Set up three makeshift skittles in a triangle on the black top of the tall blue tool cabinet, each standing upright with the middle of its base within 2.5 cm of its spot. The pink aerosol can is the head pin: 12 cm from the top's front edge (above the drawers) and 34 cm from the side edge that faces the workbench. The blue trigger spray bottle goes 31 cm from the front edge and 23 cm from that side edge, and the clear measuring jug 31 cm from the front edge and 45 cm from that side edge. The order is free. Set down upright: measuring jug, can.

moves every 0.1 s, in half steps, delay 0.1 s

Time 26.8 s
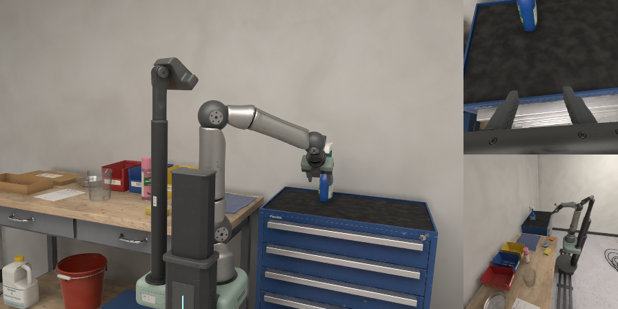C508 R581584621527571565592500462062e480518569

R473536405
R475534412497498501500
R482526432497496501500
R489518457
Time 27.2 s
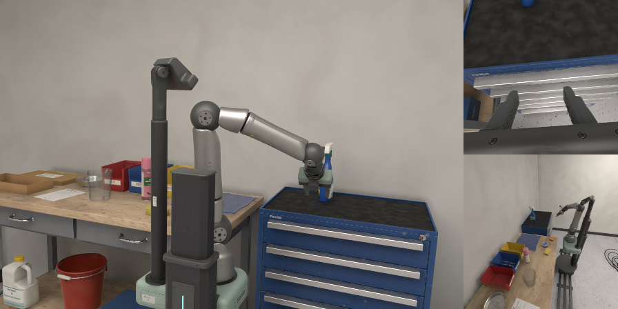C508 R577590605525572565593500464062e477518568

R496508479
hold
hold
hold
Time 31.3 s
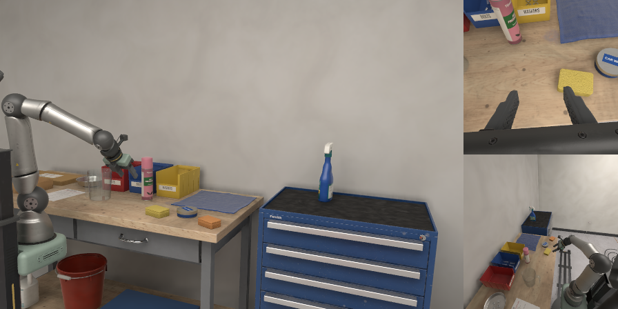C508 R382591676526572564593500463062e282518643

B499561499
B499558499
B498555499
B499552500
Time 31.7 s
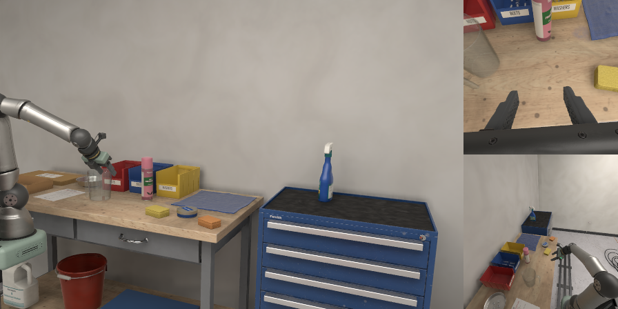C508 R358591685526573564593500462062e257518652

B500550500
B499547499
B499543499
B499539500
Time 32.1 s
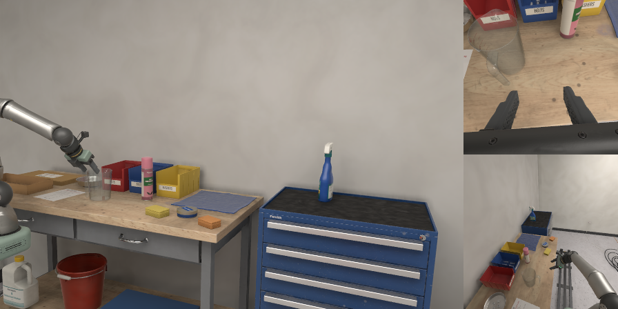C508 R336591693526573564593500462062e238518660

B499535500
B500531499
B499527499
B499523500
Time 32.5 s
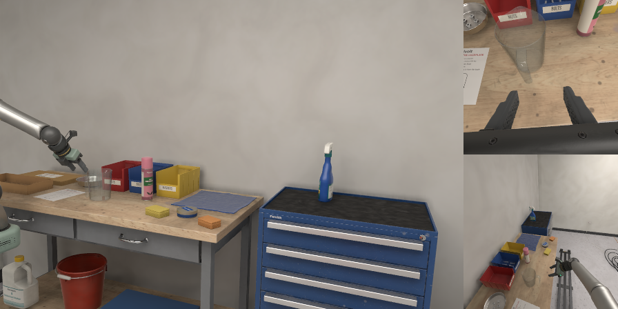C508 R325591698526573564593500462062e225518665

B500519500
B500515500
B500511500
B499506500
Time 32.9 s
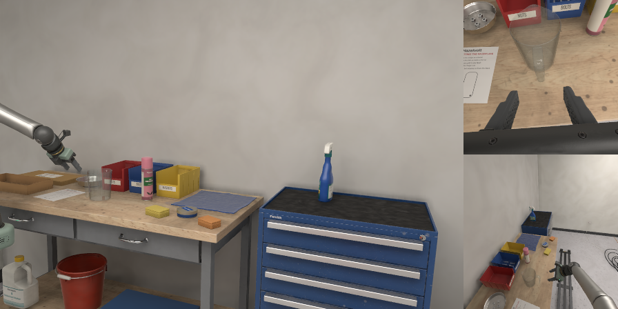C508 R318591700526573564593500462062e218518668

hold
hold
hold
hold
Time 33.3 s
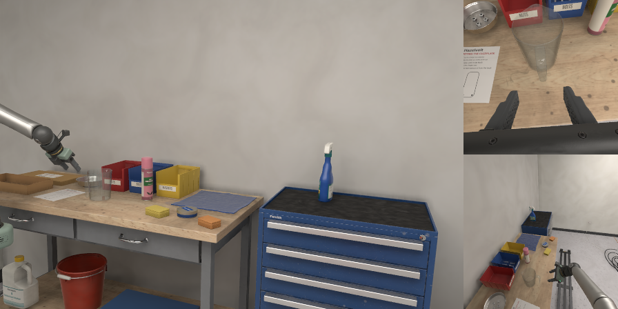C508 R318591700526573564593500462062e218518668

hold
R503508508
R507518516
R514532529500498500500
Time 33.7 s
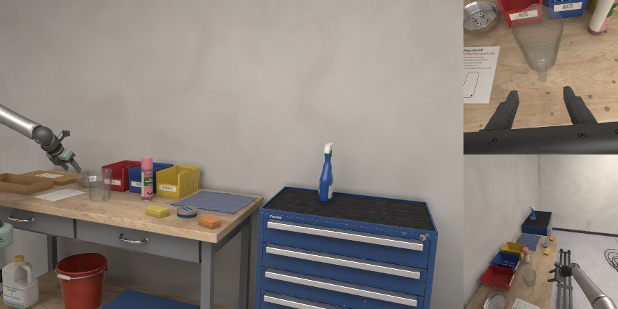C508 R319593702526573564593500462062e219518668

R519542538
R522546543500498500500
R520544542500498500500
R515534534
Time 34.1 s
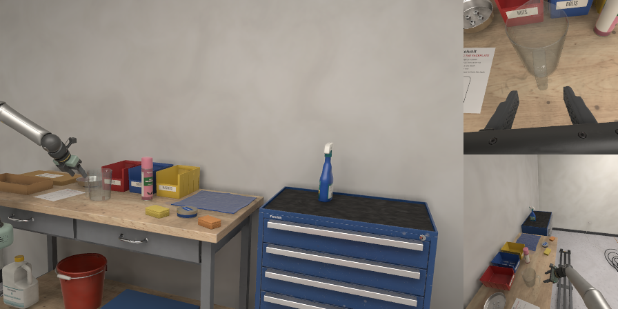C508 R324603712524573564593501464062e229518672

R509522521
R503510508
hold
hold
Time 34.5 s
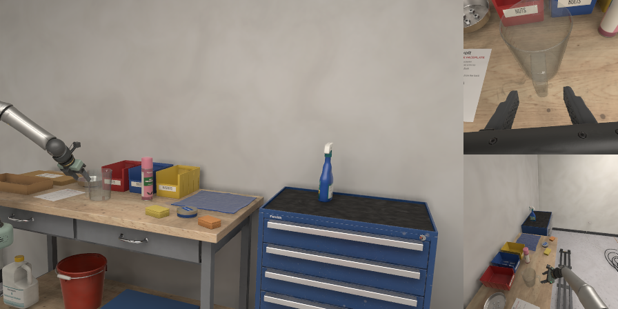C508 R324605714525573564593500464062e232518673

hold
R503510508
R508520518
R512534529
R512540535
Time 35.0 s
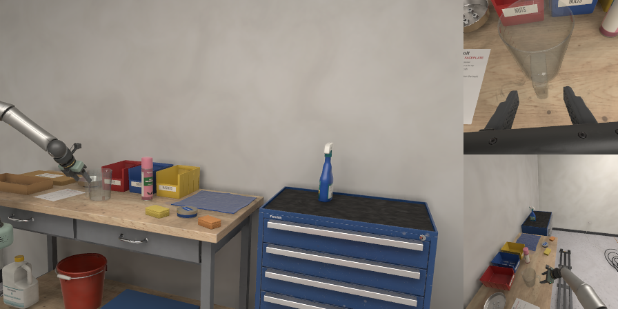C508 R326610717524573564593500464062e236518675

R512534530
R508524523
R504512510
hold
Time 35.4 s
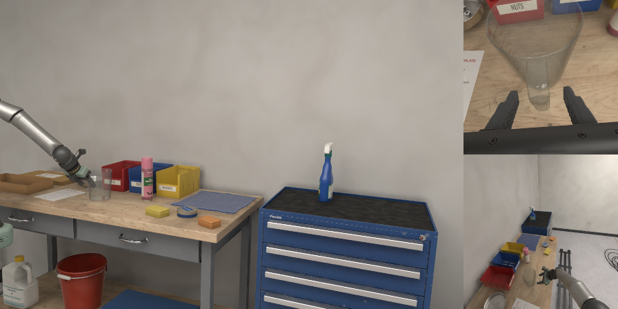C508 R328615722524573564593500464062e241519678

hold
R500500500500498500460
R500500500500498500460
R500500500500500500460
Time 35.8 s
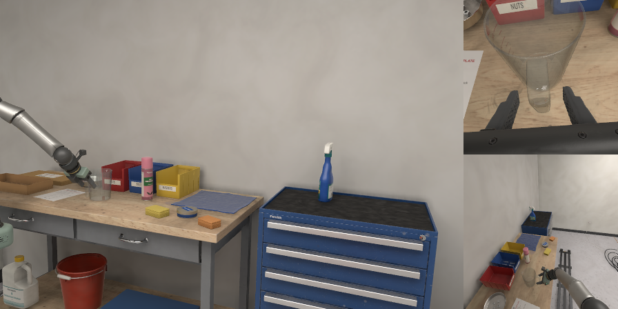C508 R328615722524573564594500465031e242519678

R500498500500500500478
R500496500
R500486500
R500472500
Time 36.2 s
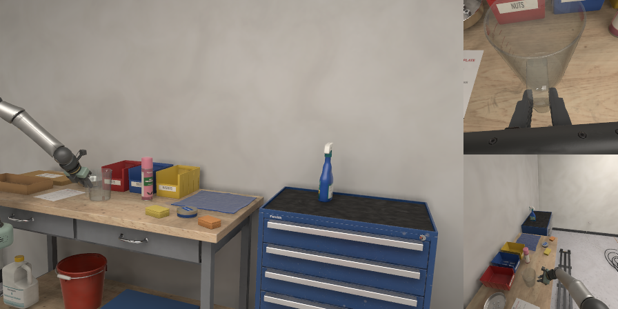C508 R328614722524573564594501465022e241519677

R507452494
R514436486
R528436472
R542446459
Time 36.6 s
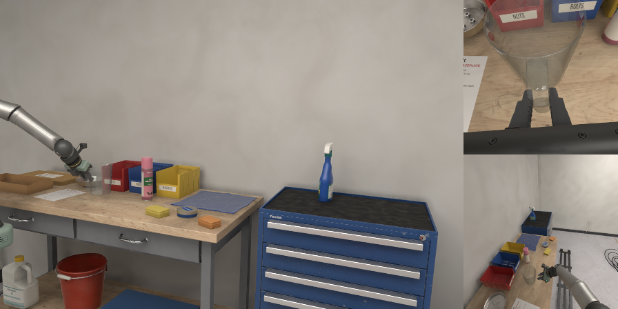C508 R331602719524573564594500465022e237518675

R553454448
R558458441
R557464443
R552468450501502498500
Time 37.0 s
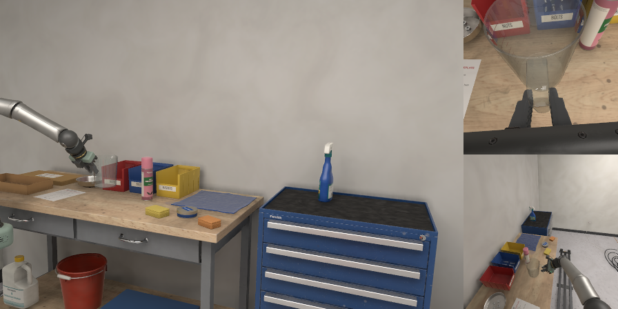C508 R342594708524573564594501465022e245519677

R539476462
R524484477
R511492489
hold
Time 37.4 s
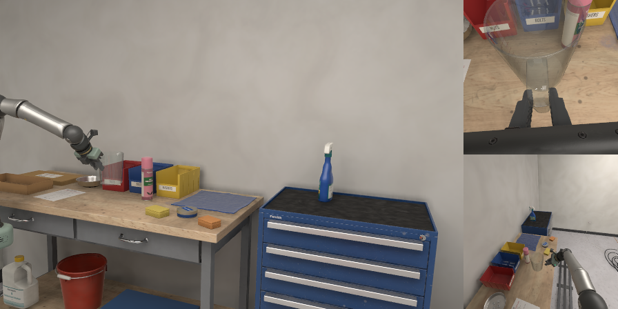C508 R349589701524573564593500464022e249520677

hold
hold
B501499500
B501496500
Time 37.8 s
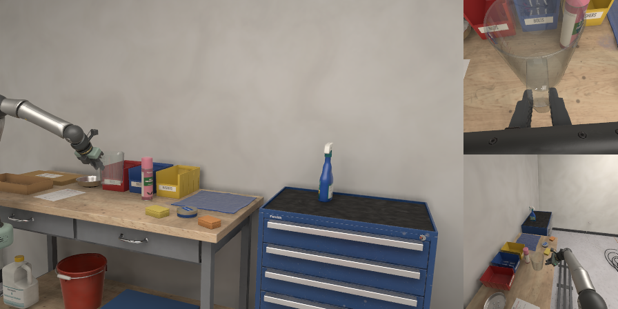C508 R349589701525573564593500464022e249520677

B500491500
B500486500
B500481500
B500477501
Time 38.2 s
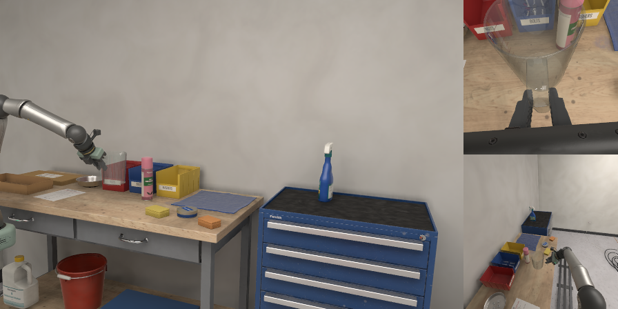C508 R356589698525573564593500464022e255520675

B501473501
B501468500
B501464500
B501460501
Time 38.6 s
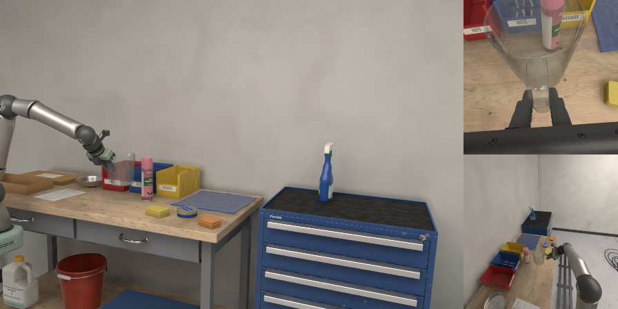C508 R367589694525573564593500464022e267520670

B501456501
B501453501
B501449501
B501446501
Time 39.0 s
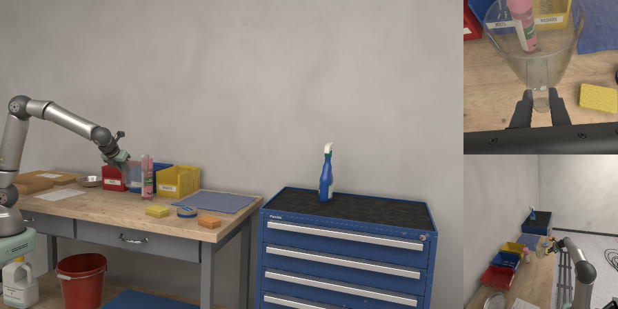C508 R386589687524573564594500465022e287520663

B501443501
B501440501
B501437501
B501435501
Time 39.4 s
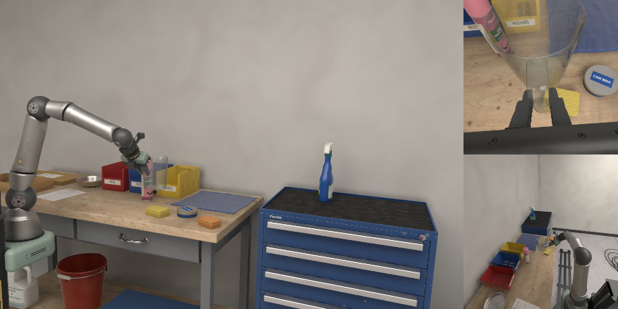C508 R415589676524573564594500465022e312520653

B501433501
B501431501
B501429501
B501428501
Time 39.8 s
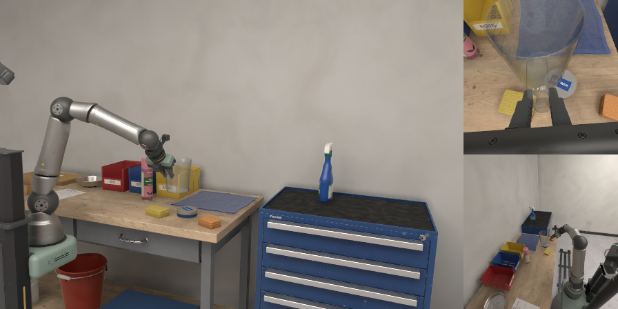C508 R444589666524573564594500465022e340520642

B501428501
B501427501
B501426501
B501426501
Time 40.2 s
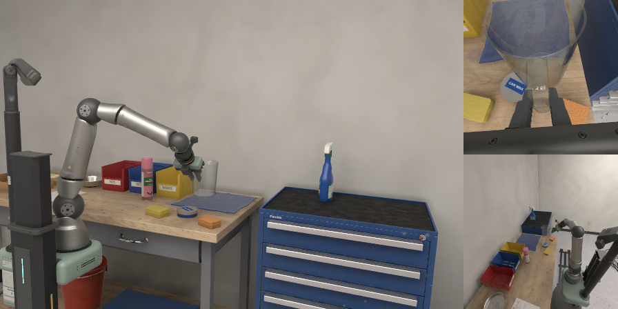C508 R474589654524573564594500466022e371520631

B501427501
B500427501
B500428501
B501429501
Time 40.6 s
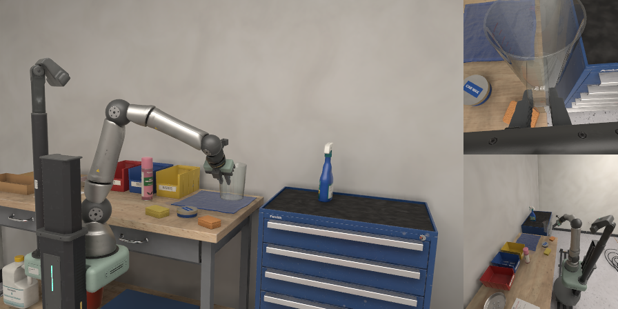C508 R504589643523573564594500466022e401520619

B501431501
B500432501
B500434501
B501437501
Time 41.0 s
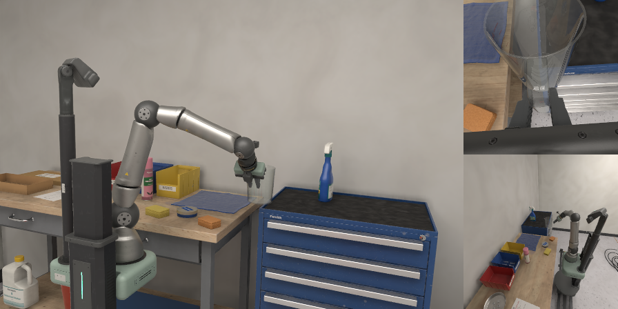C508 R529589634523573564594500466022e429520608

B500440501
B500442501
B500445501
B500448501
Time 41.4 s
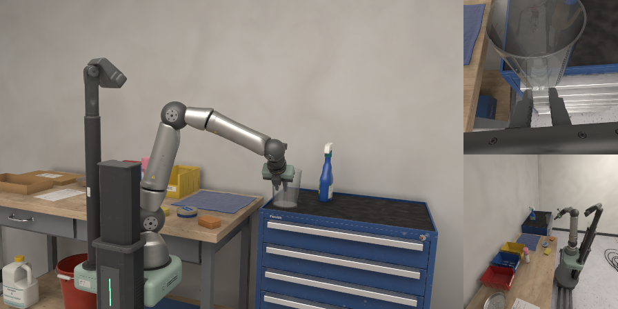C508 R553589625523573564594500466022e453520599

B500451501
B500455501
B500459501
B500463501
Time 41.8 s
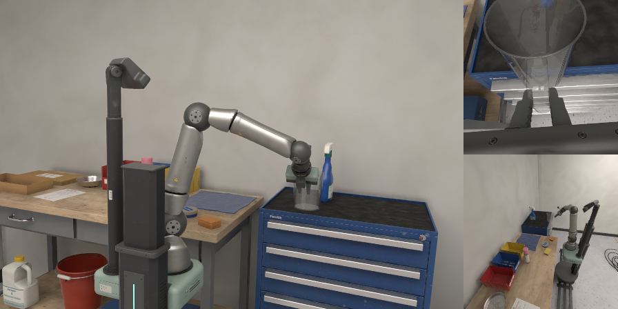C508 R573589617523573565594500467022e472520592

B500467500
B500471500
B500476500
B500480500
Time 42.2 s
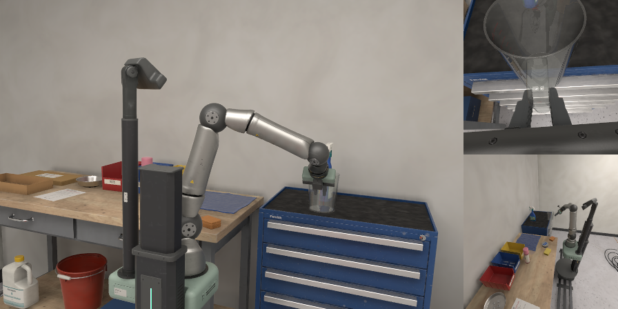C508 R585589613523573565594500467022e485520587

B500485500
B500489501
B500494501
hold
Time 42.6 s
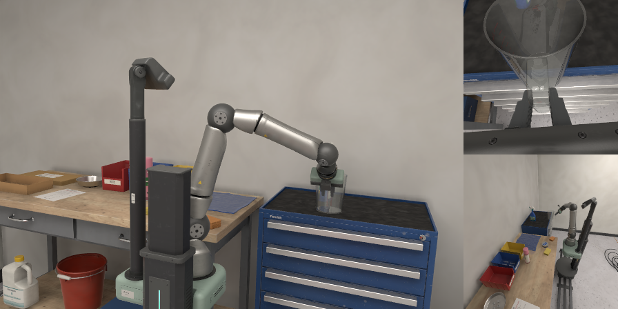C508 R589589612523573565594500467022e489520585

hold
hold
hold
R511500511500502500500
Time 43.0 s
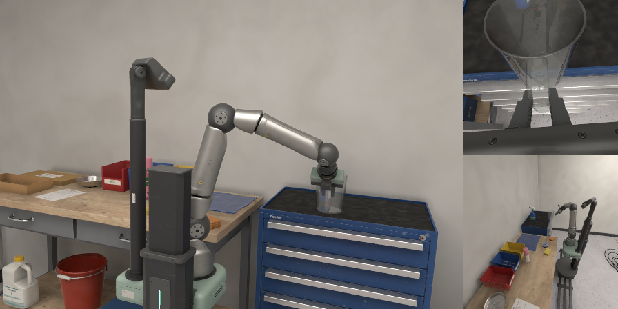C508 R589589612523573564594500467022e489520585

R524500527500504500500
R541502549503508499500
R557502563503512499500
R567504576500514500500
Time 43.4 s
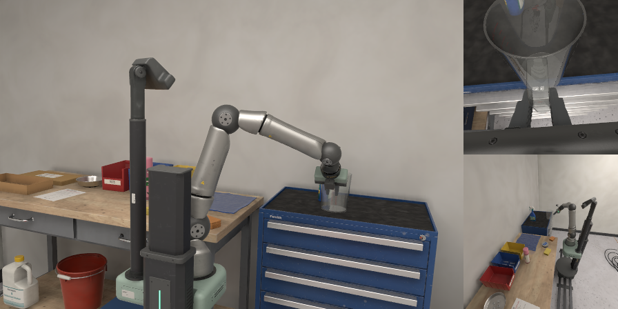C508 R597590621526573563592500461022e495522589

R570502577500516500500
R570502577501516498500
R570502579501514498500
R570502579503514499500
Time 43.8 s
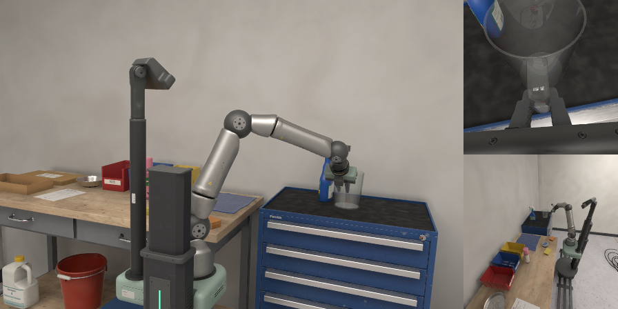C508 R613591639533573559587500451022e505527597

R570502577503516499500
R570502577501516498500
R571502580501514498500
R571502580501514498500
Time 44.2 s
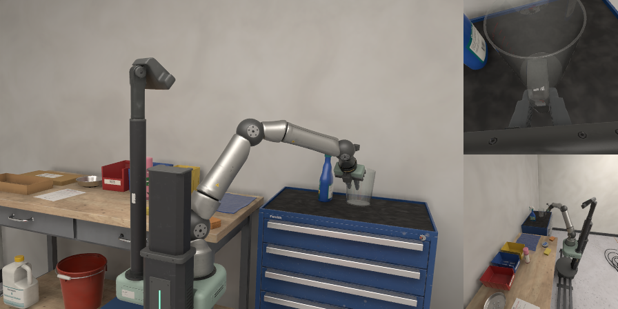C508 R630591658540573555580501440022e517536608

R570502577501516498500
R569502575501514496500
R567504570501514496500
R551514555503510499500
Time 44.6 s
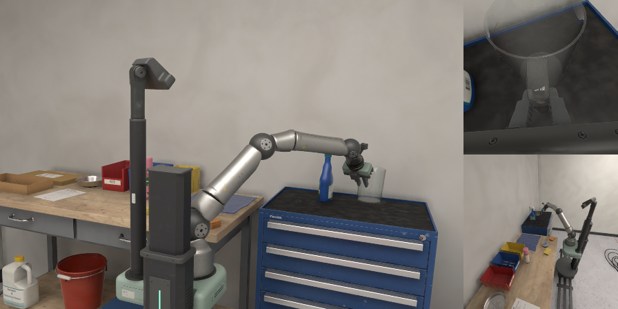C508 R644592672546573550574500433022e529551620

R533524537503506499500
R517528516501504498500
R506526507
R500522500
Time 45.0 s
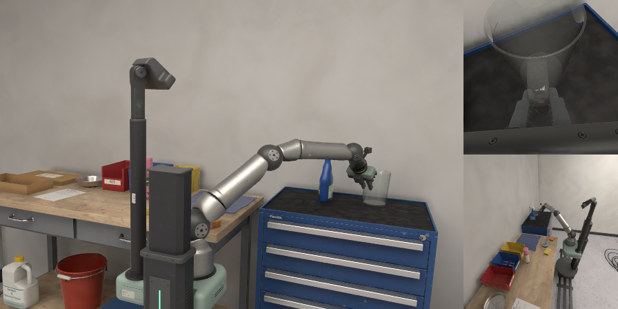C508 R648599678548573549572500431022e533558623

R501518498
R500510500
hold
hold
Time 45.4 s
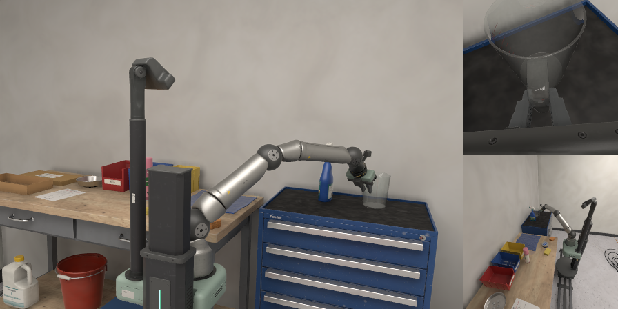C508 R648600678548572550572500431022e533558623

R500506500497500501539
hold
hold
hold
R496492494
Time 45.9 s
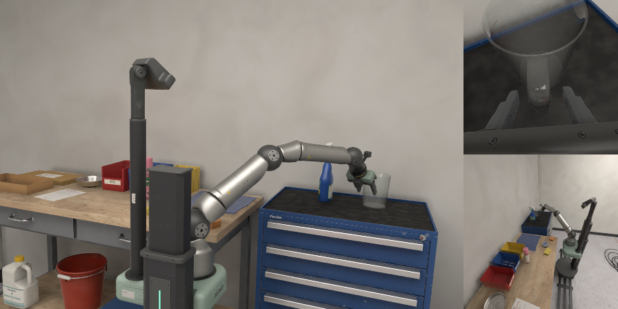C508 R648601678548573549572500431061e533559623

R488482487
R475462475
R462442461
R446432457500498500500
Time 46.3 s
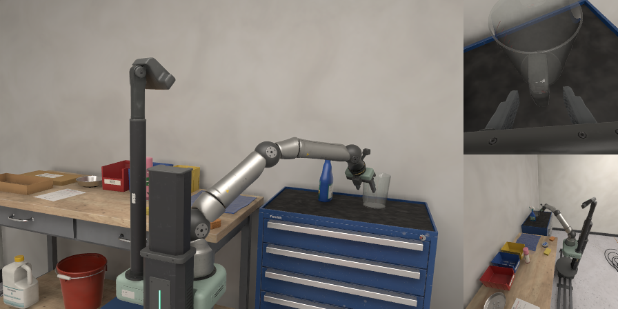C508 R644595674548573549572500431061e527550620

R432438466500494500500
R416458488500488500503
R403478511502482501500
R396492528502478501500
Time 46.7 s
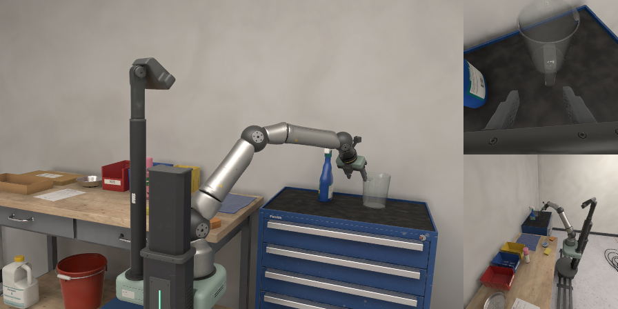C508 R625583669544572554578500437064e512535614

R392498533500476500500
R392500534501476498500
R392500534503476499500
R392502534502476501504
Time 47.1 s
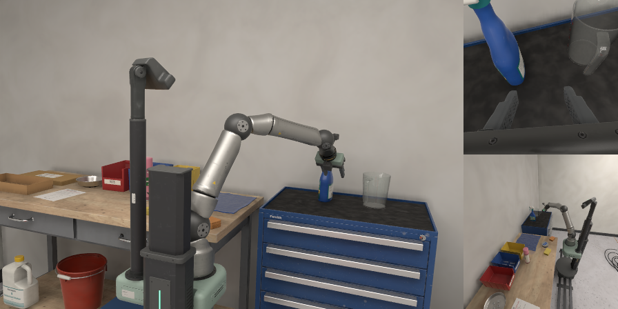C508 R601583677534571562588499452064e498527607

R389502536502476501500
R392500534502476501500
R392500534502476501500
R392502534502476501504
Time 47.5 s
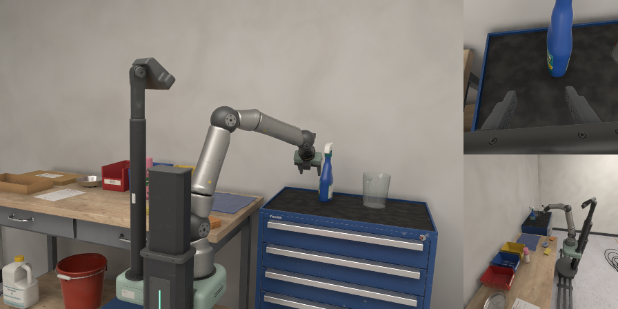C508 R580583684524570568594500467068e487522600

R392500534502476501500
R392500534502474501500
R392502533503476499500
R391502532503476499503
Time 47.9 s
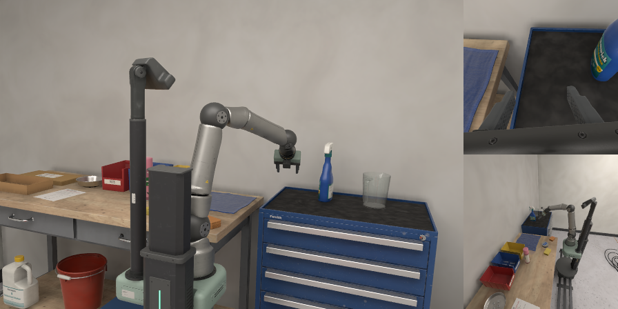C508 R552584692510568572599500487072e479519595

R391500532502476501500
R392500533501476503500
R390500534502476501500
R390502534502474501503
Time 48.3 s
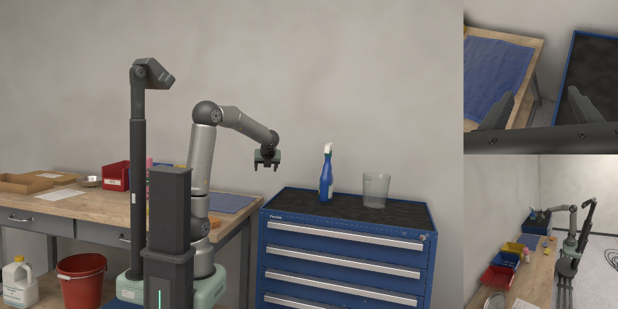C508 R531584699498567574600500503075e474518590

R391500532504476501500
R391502532504476501500
R391500532502476501500
R392500533502476501504
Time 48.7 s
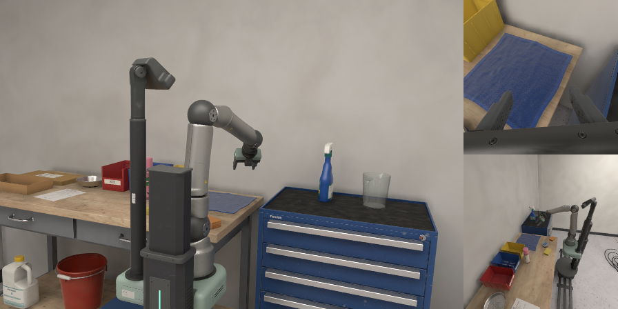C508 R504584707482566573597500524078e471518589

R391500530502476501500
R391502530502476501500
R391500532504476501500
R389500529504476501503
